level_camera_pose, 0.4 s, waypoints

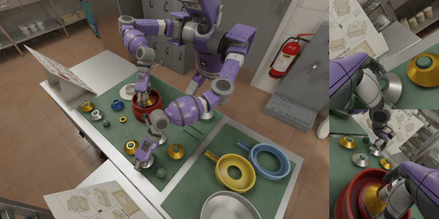R -119 606 583, 1 100 -2, -29 -2 -96, 82, tips 15 -1 124, 24 97 126, 6 95 125, -10 40 63. L -113 693 287, -1 100 -1, 60 1 80, 73, tips 15 -2 125, 24 -91 125, 6 -91 125, -10 -40 66. Base. Camera 1585, -3 77 64, 100 4 0
R470651396501600498471498404082t500500500i500500500m500500500r500500500 L472673322499600499560501580073t500500500i500500500m500500500r500500500 B500500500

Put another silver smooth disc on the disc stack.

R456644397500600497458498409086t500498500m500502500r500500503 L472670322499600499560501580057t500497500i500502500m500503500r500500497
